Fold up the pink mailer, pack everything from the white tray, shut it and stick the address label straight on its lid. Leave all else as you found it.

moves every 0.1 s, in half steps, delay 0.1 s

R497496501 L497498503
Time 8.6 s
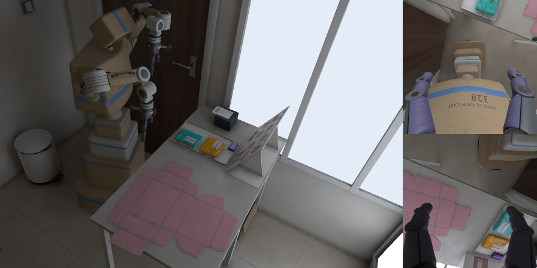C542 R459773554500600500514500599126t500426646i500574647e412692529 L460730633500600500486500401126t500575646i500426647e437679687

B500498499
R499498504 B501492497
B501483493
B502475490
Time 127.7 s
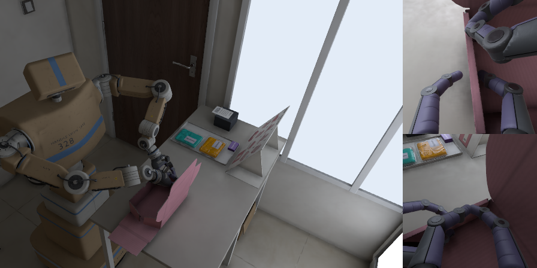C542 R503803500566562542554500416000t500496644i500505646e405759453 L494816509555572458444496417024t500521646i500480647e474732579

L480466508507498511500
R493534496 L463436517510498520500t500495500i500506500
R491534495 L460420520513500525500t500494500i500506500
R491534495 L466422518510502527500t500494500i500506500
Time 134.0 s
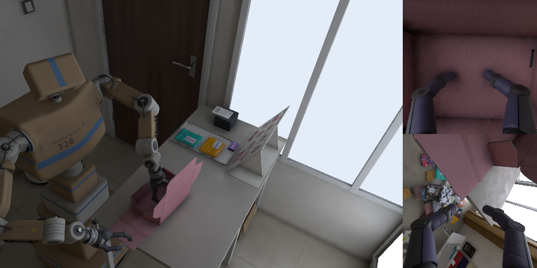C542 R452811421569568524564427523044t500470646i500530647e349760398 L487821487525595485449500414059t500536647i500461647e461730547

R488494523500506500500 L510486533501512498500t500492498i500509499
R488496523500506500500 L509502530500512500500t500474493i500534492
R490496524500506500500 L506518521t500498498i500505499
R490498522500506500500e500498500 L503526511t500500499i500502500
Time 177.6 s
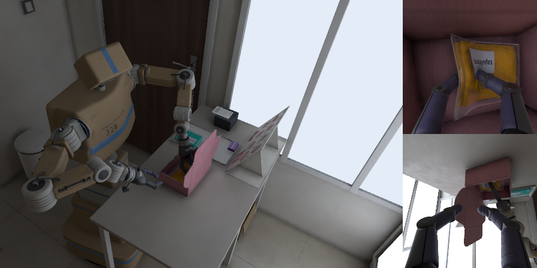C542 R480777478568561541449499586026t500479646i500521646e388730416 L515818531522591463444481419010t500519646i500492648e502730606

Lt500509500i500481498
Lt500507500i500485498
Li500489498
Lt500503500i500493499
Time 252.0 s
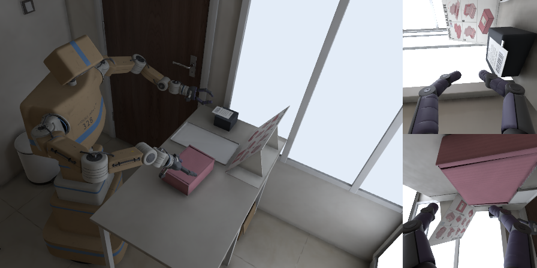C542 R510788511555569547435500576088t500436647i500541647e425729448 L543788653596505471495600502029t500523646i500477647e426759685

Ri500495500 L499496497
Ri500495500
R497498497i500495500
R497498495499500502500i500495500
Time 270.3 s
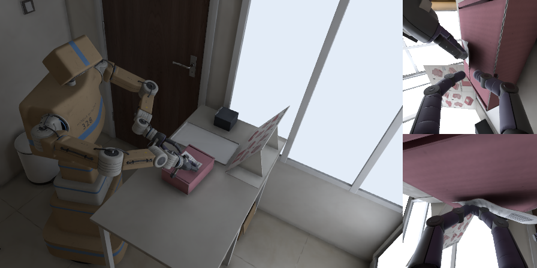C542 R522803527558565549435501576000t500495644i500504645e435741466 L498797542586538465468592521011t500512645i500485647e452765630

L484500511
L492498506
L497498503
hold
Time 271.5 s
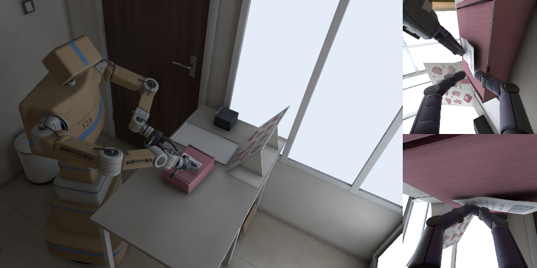C542 R522803526558565549435501576000t500495643i500504645e435741466 L495797544586538465468592521014t500516646i500485647e452765631

R493524496 L499488510t500512500i500488500
R491516497495500509500 L499476523t500524500i500476500
R490502499493500508500 L500462538t500534500i500466500
R487488502493500508500 L497452546t500538500i500461500
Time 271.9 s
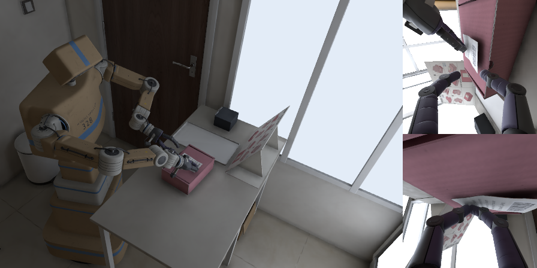C542 R522803526556567548434500576000t500495644i500504646e435739467 L496793549586538465467592521054t500537646i500466647e452765636

R476482509 L494448549t500539499i500463500
R468476519i500457465 L495448547t500526499i500472499
R463486523499500502500 L496458539t500514499
R465496524 L498470531t500503500
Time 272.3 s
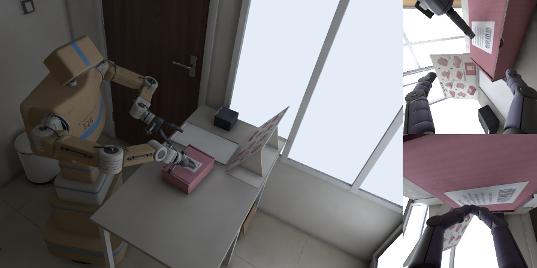C542 R517800529554570547435500576000t500495644i500504646e434736465 L495783558585539465467592522126t500575646i500427647e447772645

R473508518 L501482517
R484516509
R492518504
R495518503t500525483i500460468
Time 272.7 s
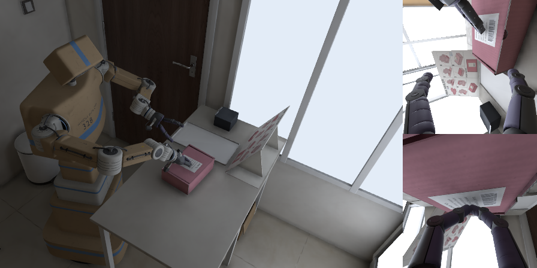C542 R513803532554570547435500576000t500495644i500504646e434737465 L495781560586538465467592521126t500575646i500426647e445774646

R496510501t500520488i500467477
Rt500513492i500475485
R494502500t500523485i500464472
R491494501t500528481i500459466
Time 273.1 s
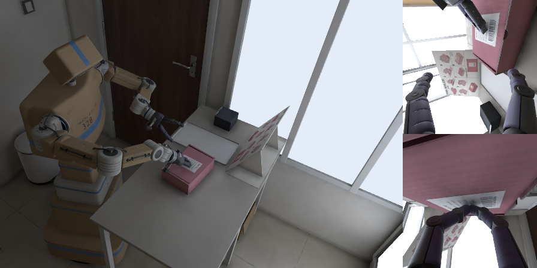C542 R513803532554570547435500576000t500494644i500504645e434738465 L495781560586538465468592521126t500575646i500426647e445774646

R485484508
R478476514e500482500
R468482519e500484500
R465492522i500458466
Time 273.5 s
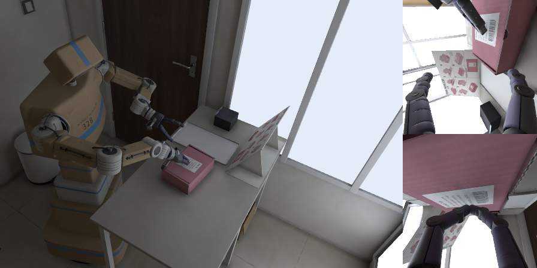C542 R509800535554570547435500576000t500494644i500504645e434735464 L495781560586538465468592521126t500575646i500426647e445774646

R472504520t500528482
R483514513
R489518507i500458465
R493518502i500458465
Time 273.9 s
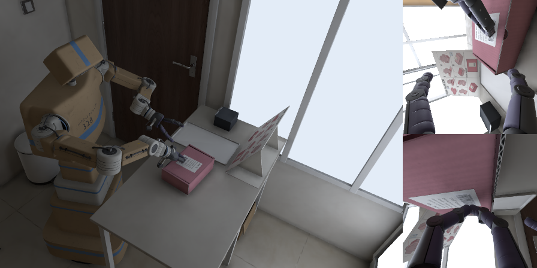C542 R505803538554570547435500576000t500495644i500504646e434736464 L495781560586538465468592521126t500575646i500426647e445773646

R496512501t500522486i500464473
Rt500516490i500472481
R496502499t500510494i500480488
R496494499t500520487i500468476
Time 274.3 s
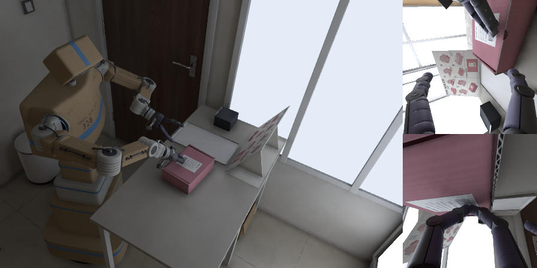C542 R505804538554570547435500576000t500493644i500504645e434737464 L495781560586538465468592521126t500575646i500426647e445774646

R496480499t500528481i500460466
R499462497
R499448489i500459466
R499442483
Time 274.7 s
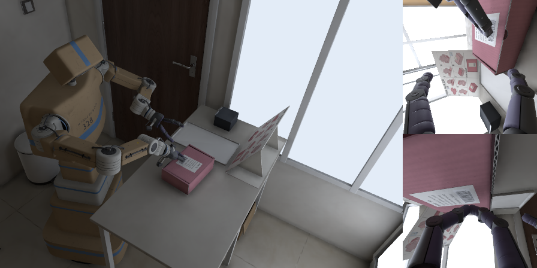C542 R505797537554570547435500576000t500494643i500503645e433733462 L495781560586538465468592521126t500575646i500426647e445773646

R502448482t500528482
R501460484
R501476492
R499488497t500525484i500461469
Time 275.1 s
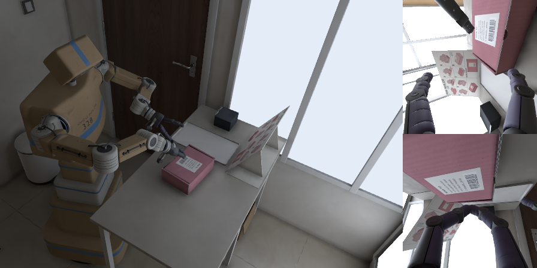C542 R505789534554570547435500576000t500495643i500504645e431728460 L495781560586538465468592521126t500575646i500426647e445773646

Rt500519488i500468477
Rt500513493i500476485
Rt500507496i500485492
Rt500500499i500495497
Rt500497500i500500499 L496498501
L494498500
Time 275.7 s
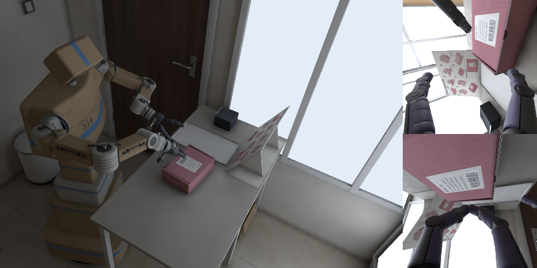C542 R505789534554570547434500576000t500492644i500504646e431728460 L495781560586538465468592521126t500575646i500426647e445773646

hold
Rt500495501i500504502
hold
Rt500497502i500502502
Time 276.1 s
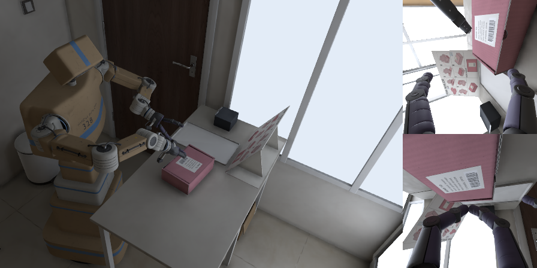C542 R505789534554570547434500576001t500488644i500506646e431728460 L495781560586538465468592521126t500575646i500426647e446773646

Rt500499501
Ri500498500
Rt500499500i500504500
R491488495t500487500i500519499
R483476488t500476500i500530499e490480486
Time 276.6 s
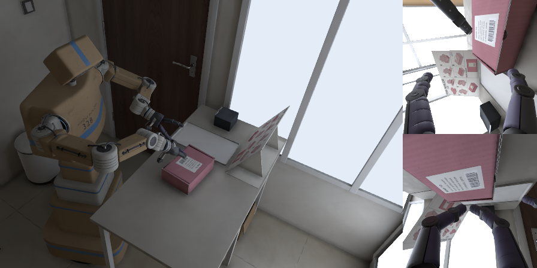C542 R505789534554570547434500576006t500485645i500509647e431728459 L495781560586538465468592521126t500575646i500426647e446773646

R470464482t500466500i500538499
R456454475t500463500i500540500
R445454469t500461500i500541500
R439458469t500472499i500530499
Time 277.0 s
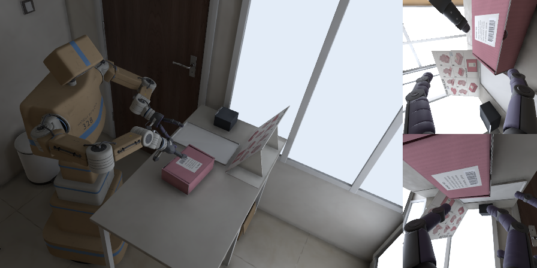C542 R498781529554570547435500576087t500447646i500550648e426722452 L495781560586538465468592521126t500575646i500426647e446773647

R436462470t500485499
R436464470
R443468475
R456478481
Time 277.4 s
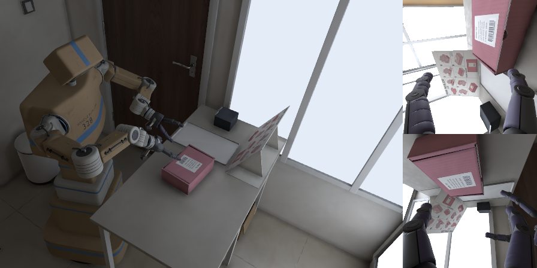C542 R485773522555570547435500576126t500425646i500573647e417718443 L495781560586538465468592521126t500575646i500426647e446773646

R474486489
R491492497
hold
R497498503
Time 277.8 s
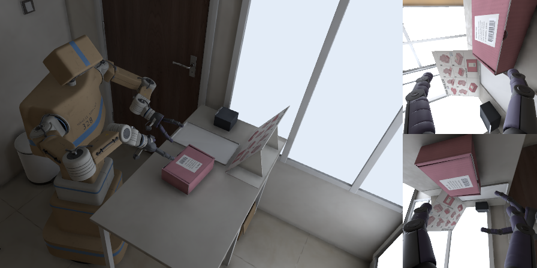C542 R481771520554570547435500576126t500425646i500574646e415717441 L495781560586538465468592521126t500575646i500426647e446773646

hold
hold
L497498501
hold
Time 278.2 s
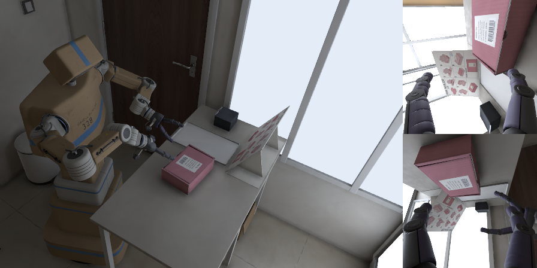C542 R481771520554570547435500576126t500425646i500574646e415717441 L495781560586538465468592521126t500575646i500426647e446773646

hold
hold
hold
hold
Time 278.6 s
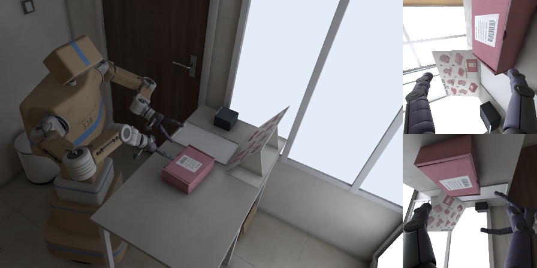C542 R481771520554570547434500576126t500425646i500574646e415717441 L495781560586538465468592521126t500575646i500426647e446773646

hold
hold
hold
hold
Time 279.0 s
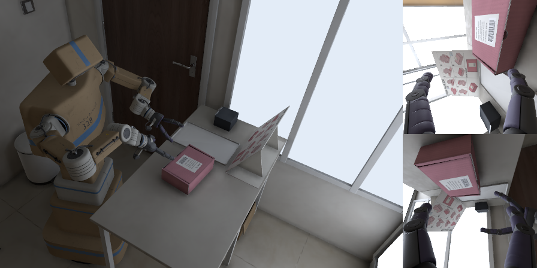C542 R481771520554570547434500576126t500425646i500574646e415717441 L495781560586538465468592521126t500575646i500426647e446773646

done
